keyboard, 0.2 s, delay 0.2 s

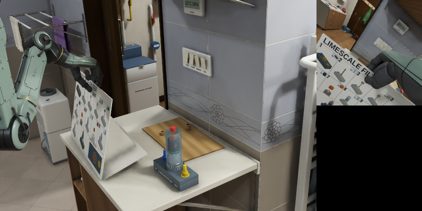R -285 477 1334, 17 98 10, 84 -20 50, 0, tips 20 48 148, 31 67 149, 8 65 150, -14 51 68. Base. Camera 753, -3 39 92, 100 7 0

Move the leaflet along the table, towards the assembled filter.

> d17 f8 w11 k2 j3 index -1 -1 0
